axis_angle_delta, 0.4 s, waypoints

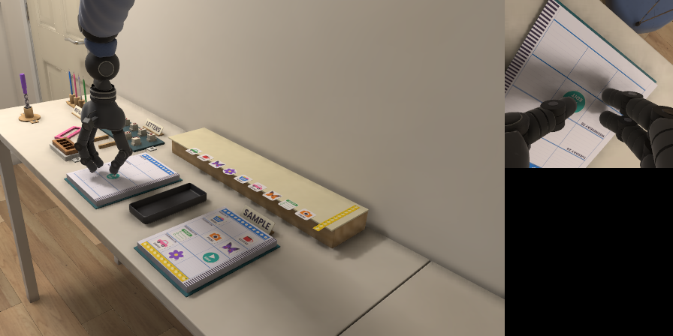R 662 15 -3, -5 6 -100, -66 74 8, 28, tips 0 -26 177, 15 25 178, -15 24 179. Camera 380 -1062 530, 51 74 -44, 84 -55 5

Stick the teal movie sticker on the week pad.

position: 1.0 -1.2 -0.3; rotation: -0.13 -0.06 -0.99 26.9; gripper: 2.9; thumb: 0.0 0.0 0.0; index: 0.0 0.0 0.0; middle: 0.0 0.0 0.0
